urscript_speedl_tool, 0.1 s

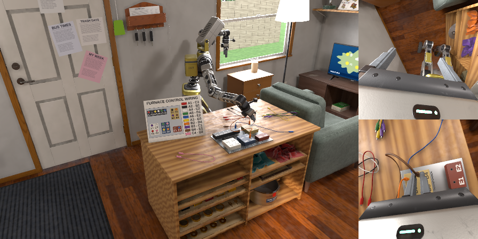R 490 879 1698, 53 82 23, 40 0 -91, 11. L 433 641 2663, 0 100 0, -2 0 -100, 110. Base. Camera 990, -2 45 89, 100 5 0

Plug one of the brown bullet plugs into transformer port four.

speedl(in_tool([-0.042, 0.000, 0.063, 0.00, 0.00, 0.00]), a=5) # right
rq_move(255) # right
speedl(in_tool([0.000, 0.000, 0.000, 0.00, 0.00, 0.00]), a=5) # left
rq_move(0) # left
set_base([0.000, 0.000, 0.00])
